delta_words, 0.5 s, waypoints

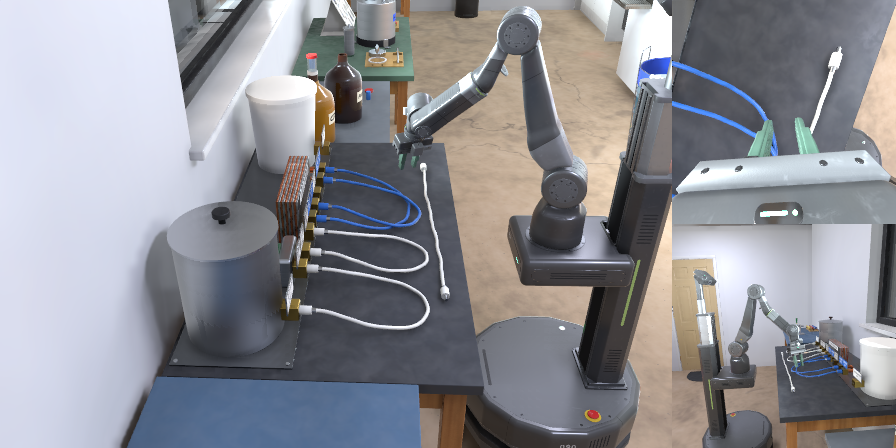R 199 921 1835, -11 94 32, 95 1 32, 31. Base. Camera 1020, -2 53 85, 100 3 0

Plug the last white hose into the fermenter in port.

R right 60 down 19 away 101 cw 16 B500500500
